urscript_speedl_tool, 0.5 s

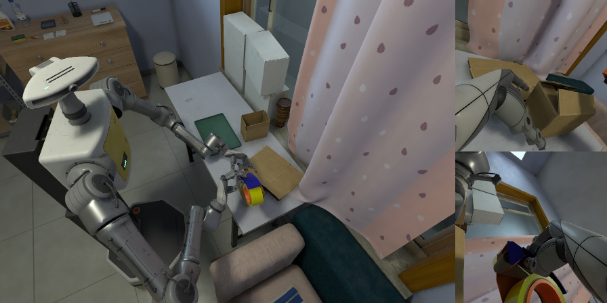R 67 892 558, 91 -7 41, -34 -69 64, 0, tips 17 43 133, 25 56 136, 6 56 134, -10 54 130. L 81 1071 689, 26 47 -84, -95 0 -30, 73, tips 9 10 133, 16 -112 134, 7 -47 80, -11 -43 71. Base. Camera 1881, 0 79 61, 100 0 0

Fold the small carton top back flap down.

speedl(in_tool([0.045, 0.031, 0.030, 0.00, 0.00, -0.04]), a=5) # right
rq_move(255) # right
set_thumb([0.002, 0.000, 0.002]) # right
set_index([0.000, 0.000, 0.000]) # right
set_middle([0.000, 0.000, 0.000]) # right
set_ring([0.000, 0.000, 0.000]) # right
speedl(in_tool([0.015, 0.002, 0.031, 0.00, 0.00, 0.01]), a=5) # left
rq_move(111) # left
set_thumb([0.003, -0.019, 0.000]) # left
set_index([0.000, 0.024, 0.002]) # left
set_middle([0.000, 0.000, 0.000]) # left
set_ring([0.000, 0.000, 0.000]) # left
set_base([0.000, 0.000, 0.000])
